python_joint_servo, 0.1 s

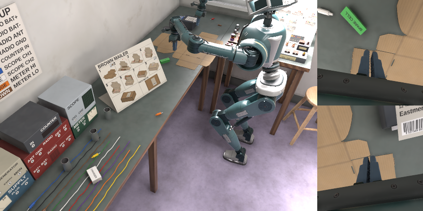R joints -54 141 34 76 124 -62 18, 567 -347 102, 13 0 -99, 0 -100 0, 3. L joints 95 14 -92 61 95 -92 47, 573 79 99, -1 0 -100, 0 -100 0, 6. Torso joints 276. Base. Camera -77 1563 1083, 34 -64 -69, -89 -46 0
right.servo_j([-0.950, 2.462, 0.594, 1.329, 2.159, -1.088, 0.315])
right.gripper.move(0.003)
left.servo_j([1.655, 0.246, -1.598, 1.065, 1.654, -1.608, 0.815])
left.gripper.move(0.006)
torso.move(0.276)
base.move(0.000, 0.000, 0.000)

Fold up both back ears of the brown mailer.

right.servo_j([-0.964, 2.469, 0.599, 1.313, 2.160, -1.079, 0.310])
right.gripper.move(0.000)
left.servo_j([1.651, 0.234, -1.598, 1.044, 1.646, -1.599, 0.807])
left.gripper.move(0.000)
